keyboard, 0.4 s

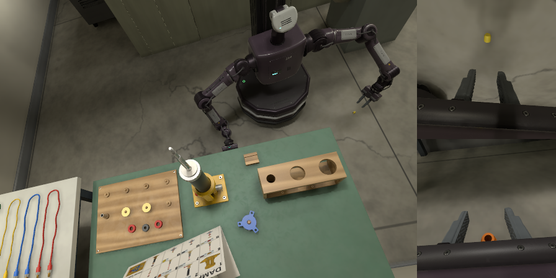R -166 1616 538, 14 40 -90, -99 0 -16, 58. L 739 1623 900, -43 86 -25, 50 0 -87, 34. Base. Camera 1745, -19 89 40, 98 21 0

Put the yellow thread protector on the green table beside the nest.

R> f24 L> f23
